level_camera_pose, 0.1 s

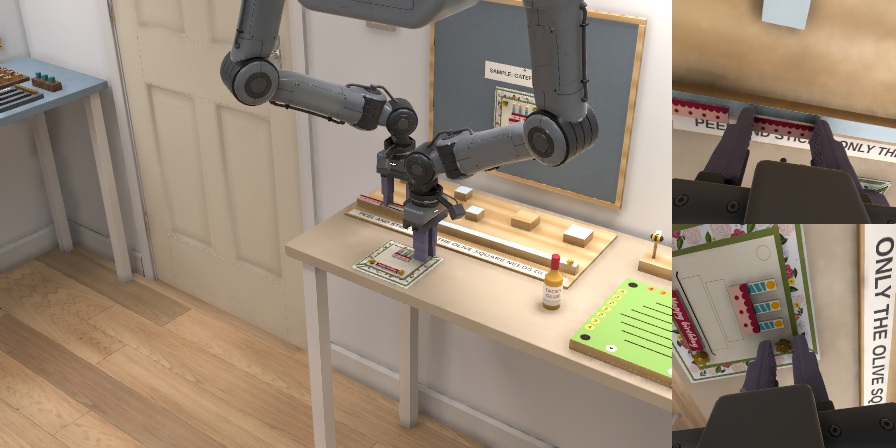R 150 939 1556, 0 100 0, 64 0 77, 19. L 110 914 1736, 0 100 0, 79 0 -61, 53. Base. Camera 963, -2 48 87, 100 4 0
R538735639500600500564500577019 L527728684500600500579500439053 B500500500

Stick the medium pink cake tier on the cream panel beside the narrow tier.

R542730638500600500564500577027 L527725680500600500579500439050
